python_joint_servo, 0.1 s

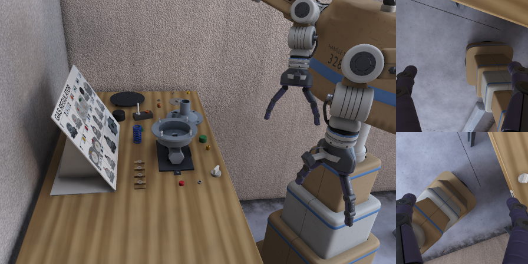R joints 115 6 -98 125 -64 1 -102, 288 -18 237, 16 26 -95, 69 -72 -8, 126, tips 0 -74 146, 0 74 147. L joints 109 28 -111 81 -81 18 -129, 453 281 214, 0 0 -100, 0 -100 0, 126, tips 0 75 146, 0 -74 147. Torso joints 552. Base. Camera 1007 675 714, -43 -75 -49, -88 47 5
right.servo_j([2.005, 0.106, -1.705, 2.189, -1.109, 0.017, -1.775])
right.gripper.move(0.126)
right.move_thumb(0.000, -0.074, 0.146)
right.move_index(0.000, 0.074, 0.147)
left.servo_j([1.906, 0.493, -1.942, 1.411, -1.406, 0.312, -2.251])
left.gripper.move(0.126)
left.move_thumb(0.000, 0.075, 0.146)
left.move_index(0.000, -0.074, 0.147)
torso.move(0.552)
base.move(0.000, 0.000, 0.000)

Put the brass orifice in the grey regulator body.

right.servo_j([2.046, 0.067, -1.736, 2.194, -1.111, 0.008, -1.808])
